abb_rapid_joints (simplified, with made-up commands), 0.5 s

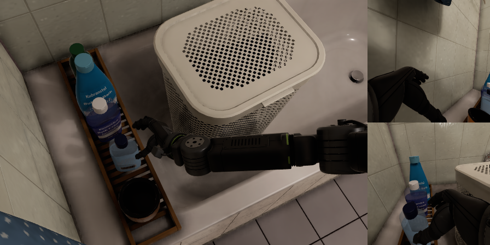R joints 1 24 -7 72 149 37 -47, 519 -433 181, 70 9 -71, 13 -99 0, 70, tips 12 -2 104, 18 80 105, 3 80 105, -10 81 102, -24 82 89. L joints -11 14 -35 102 -40 -10 93, 420 -25 287, 39 -73 -56, -90 -17 -40, 81, tips 13 10 103, 18 -89 104, 3 -89 105, -11 -90 102, -24 -88 86. Torso joints 774. Camera 423 -74 1040, -2 -43 -90, -100 -2 3
T_ROB_R: MoveAbsJ [1.1,24.3,-6.6,72.2,149.2,37.4,-47.3], v10, fine, tool0;
T_ROB_R: g_MoveTo 69.6;
T_ROB_R: Set_thumb [12.5,-1.9,104.4];
T_ROB_R: Set_index [17.6,80.4,105.1];
T_ROB_R: Set_middle [3.4,80.3,105.2];
T_ROB_R: Set_ring [-10.5,81.1,102.2];
T_ROB_R: Set_little [-23.7,81.8,89.0];
T_ROB_L: MoveAbsJ [-11.2,13.5,-35.0,102.2,-40.3,-9.8,93.4], v10, fine, tool0;
T_ROB_L: g_MoveTo 80.6;
T_ROB_L: Set_thumb [12.6,10.3,103.3];
T_ROB_L: Set_index [17.8,-89.0,104.3];
T_ROB_L: Set_middle [3.3,-89.5,105.3];
T_ROB_L: Set_ring [-10.6,-90.1,102.1];
T_ROB_L: Set_little [-23.6,-87.9,85.8];
Set_torso [774.4];

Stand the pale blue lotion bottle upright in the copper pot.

T_ROB_R: MoveAbsJ [13.5,18.7,-7.2,49.7,135.6,28.3,-37.8], v200, fine, tool0;
T_ROB_R: g_MoveTo 55.6;
T_ROB_R: Set_thumb [12.5,9.9,104.4];
T_ROB_R: Set_index [17.6,71.5,105.1];
T_ROB_R: Set_middle [3.4,75.0,105.2];
T_ROB_R: Set_ring [-10.4,74.0,102.2];
T_ROB_R: Set_little [-22.7,76.5,91.4];
T_ROB_L: MoveAbsJ [-11.4,13.5,-35.0,102.3,-40.4,-9.8,93.3], v10, fine, tool0;
